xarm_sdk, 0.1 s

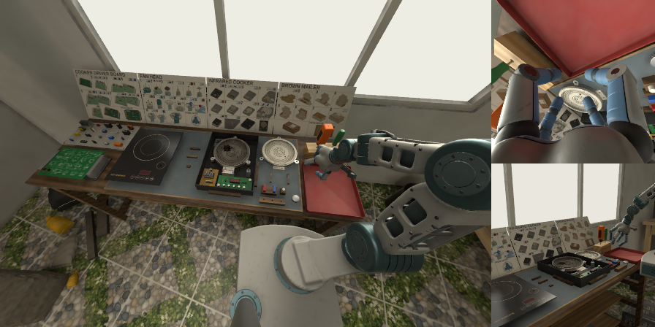R 464 -143 135, 43 3 -90, -6 100 0, 64, tips 0 -41 157, 41 0 158, 0 41 158, -41 0 157. Base. Head 3 55. Camera 12 167 761, 57 3 -82, 5 -100 0
arm.set_servo_cartesian([464.4, -143.2, 134.9, 179.8, 25.4, -176.8])
arm.set_gripper_position(337)
arm.move_thumb(0.0, -41.3, 157.3)
arm.move_index(41.2, 0.0, 157.6)
arm.move_middle(0.0, 41.2, 157.9)
arm.move_ring(-41.1, 0.0, 157.5)
base.move(0.0, 0.0, 0.0)
head.move(3.1, 55.1)

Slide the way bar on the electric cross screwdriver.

arm.set_servo_cartesian([497.4, -178.5, 115.4, 179.8, 31.4, -176.8])
arm.set_gripper_position(336)
arm.move_thumb(0.0, -41.0, 157.2)
arm.move_index(41.3, 0.0, 157.6)
arm.move_middle(0.0, 41.3, 157.8)
arm.move_ring(-41.2, 0.0, 157.4)
head.move(3.0, 55.0)
